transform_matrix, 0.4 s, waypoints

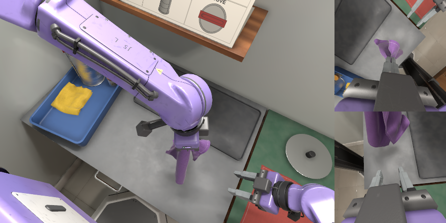R 410 -237 174, -6 63 -77, 100 9 0, 46. L 395 -55 312, 10 -15 -98, -85 -52 0, 2. Base. Camera 219 -79 798, 40 22 -89, 55 -84 4
right matrix: -0.070 0.996 -0.061 0.410 0.771 0.093 0.630 -0.237 0.633 -0.003 -0.775 0.174; gripper: 0.046
left matrix: 0.515 -0.852 0.097 0.395 -0.838 -0.524 -0.155 -0.055 0.183 -0.001 -0.983 0.312; gripper: 0.002
base: 0.000 0.000 0.000

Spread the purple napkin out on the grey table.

right matrix: -0.075 0.996 -0.054 0.412 0.834 0.092 0.544 -0.252 0.547 -0.004 -0.837 0.166
left matrix: 0.214 -0.976 0.045 0.391 -0.956 -0.218 -0.196 -0.066 0.201 -0.001 -0.980 0.292; gripper: 0.000
